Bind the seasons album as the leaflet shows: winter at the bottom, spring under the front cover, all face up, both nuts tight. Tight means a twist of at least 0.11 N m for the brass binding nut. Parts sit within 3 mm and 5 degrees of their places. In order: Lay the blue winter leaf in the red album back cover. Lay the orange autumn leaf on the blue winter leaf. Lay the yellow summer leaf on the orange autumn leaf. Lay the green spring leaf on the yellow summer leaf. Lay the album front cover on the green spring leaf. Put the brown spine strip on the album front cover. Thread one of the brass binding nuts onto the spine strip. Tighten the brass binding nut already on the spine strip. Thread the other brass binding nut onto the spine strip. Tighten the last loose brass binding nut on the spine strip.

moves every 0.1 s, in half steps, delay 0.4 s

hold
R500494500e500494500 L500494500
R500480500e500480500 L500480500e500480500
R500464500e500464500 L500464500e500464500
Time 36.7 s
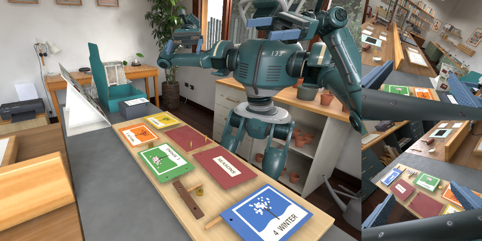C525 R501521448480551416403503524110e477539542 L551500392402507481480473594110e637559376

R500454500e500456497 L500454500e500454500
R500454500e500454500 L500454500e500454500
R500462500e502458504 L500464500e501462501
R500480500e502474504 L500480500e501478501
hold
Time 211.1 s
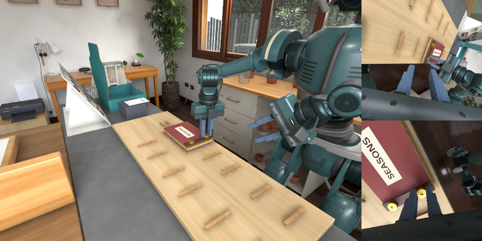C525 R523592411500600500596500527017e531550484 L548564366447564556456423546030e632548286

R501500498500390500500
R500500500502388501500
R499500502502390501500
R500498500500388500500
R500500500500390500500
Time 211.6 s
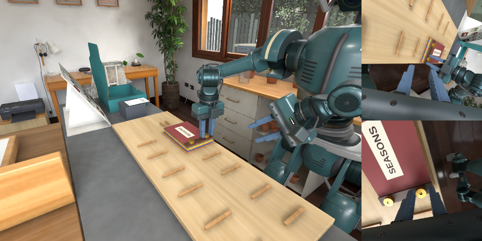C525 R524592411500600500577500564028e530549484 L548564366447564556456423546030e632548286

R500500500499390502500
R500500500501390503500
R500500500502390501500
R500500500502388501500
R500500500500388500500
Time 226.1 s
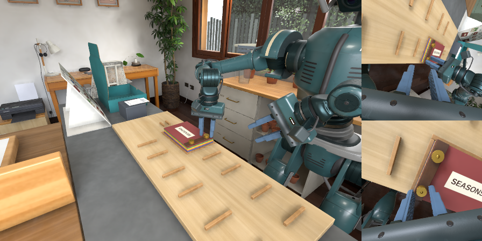C525 R524592411500600500404500526028e529545485 L548564366447564556456423546030e632548286

R500500500502388501500
R500498500500388500500
R500498500500390500500
R500500500502388501500
R500500500502390501500e497490501
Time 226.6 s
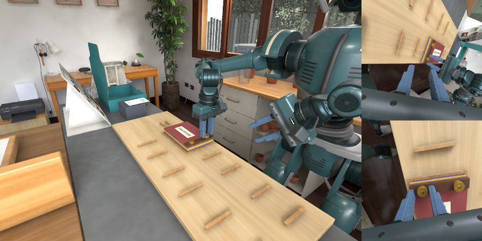C525 R524592411500600500428500431028e528543485 L548564366447564556456423546030e632548286

R500500500500390500500
R500500500500388500500
R500500500502390501500
R500500500502390501500
R500500500500390500500
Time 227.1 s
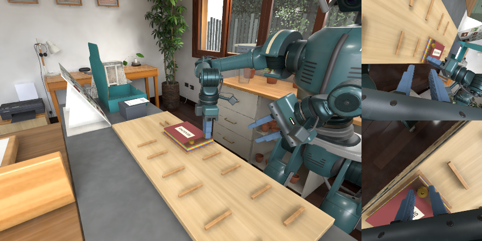C525 R524592411500600500531500405028e528540486 L548564366447564556456423546030e632548286

R500500500500422500500
R500500500500466500500
R500500500
hold
R500500500500502500471
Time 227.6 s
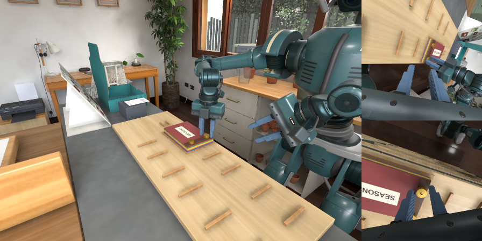C525 R524592411500600500595500468028e528539486 L548564366447564556456423546030e632548286

R500500500500532500500
R500500500500576500500
R500500500500604500500
R500500500500610500500e499500497
R500500500498612499500
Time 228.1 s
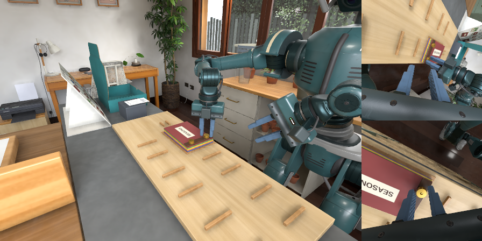C525 R524592411500600500593500463019e528540486 L548564366447564556456423546030e632548286

R500500500498610499500
R499500502498610499500
R499500502498612499500
R500500500498614499500
R499500502500610500500
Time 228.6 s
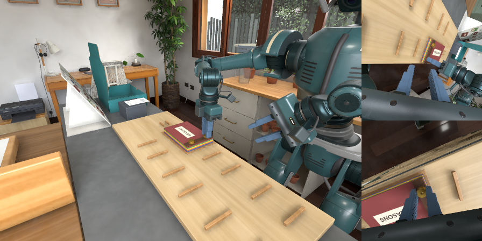C525 R524592411500600500530500405017e528540486 L548564365447564556456423546030e632548286

R501500503500612500500
R501500503498612499500
R501500503498612499500
R501500503499612497500
R501500503501610498500e500500500
